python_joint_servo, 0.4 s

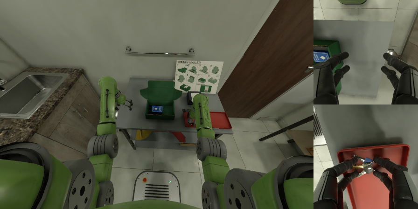R joints 7 -3 66 28 35 -110 33, 541 -252 819, 0 0 -100, 100 -7 0, 35, tips 18 -25 147, 18 25 146, -18 26 147, -18 -26 146. L joints 11 -9 78 43 54 -131 -51, 551 263 955, 14 -7 -99, 1 100 -7, 80, tips 19 48 147, 18 -48 147, -18 -48 146, -18 48 147. Torso joints 733. Base. Camera 108 4 1572, 61 3 -79, 5 -100 0
right.servo_j([0.119, -0.057, 1.150, 0.485, 0.618, -1.914, 0.572])
right.gripper.move(0.035)
right.move_thumb(0.018, -0.025, 0.147)
right.move_index(0.018, 0.025, 0.146)
right.move_middle(-0.018, 0.026, 0.147)
right.move_ring(-0.018, -0.026, 0.146)
left.servo_j([0.190, -0.158, 1.359, 0.748, 0.937, -2.294, -0.895])
left.gripper.move(0.080)
left.move_thumb(0.019, 0.048, 0.147)
left.move_index(0.018, -0.048, 0.147)
left.move_middle(-0.018, -0.048, 0.146)
left.move_ring(-0.018, 0.048, 0.147)
torso.move(0.733)
base.move(0.000, 0.000, 0.000)

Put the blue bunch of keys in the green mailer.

right.servo_j([0.119, -0.051, 1.144, 0.482, 0.618, -1.910, 0.570])
right.gripper.move(0.013)
right.move_thumb(0.018, -0.016, 0.143)
right.move_index(0.018, 0.011, 0.142)
right.move_middle(-0.018, 0.011, 0.142)
right.move_ring(-0.018, -0.012, 0.142)
left.servo_j([0.190, -0.156, 1.358, 0.747, 0.937, -2.293, -0.895])
left.gripper.move(0.079)
left.move_thumb(0.018, 0.048, 0.147)
left.move_index(0.018, -0.047, 0.147)
left.move_middle(-0.018, -0.049, 0.147)
